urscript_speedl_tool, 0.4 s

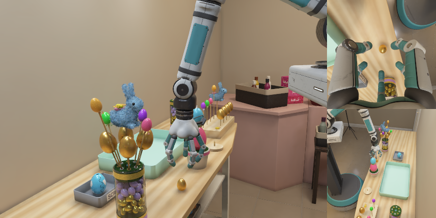R 55 392 933, -4 100 1, -22 0 -98, 80, tips 0 -48 147, 46 -15 147, 28 39 147, -29 39 147, -46 -15 147. Base. Camera 507, -1 22 98, 100 4 0

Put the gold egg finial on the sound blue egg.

speedl(in_tool([0.005, -0.001, 0.076, -0.02, 0.12, -0.21]), a=5)
rq_move(126)
set_thumb([0.000, 0.000, 0.000])
set_index([0.000, 0.000, 0.000])
set_middle([0.000, 0.000, 0.000])
set_ring([0.000, 0.000, 0.000])
set_little([0.000, 0.000, 0.000])
set_base([0.000, 0.000, 0.000])
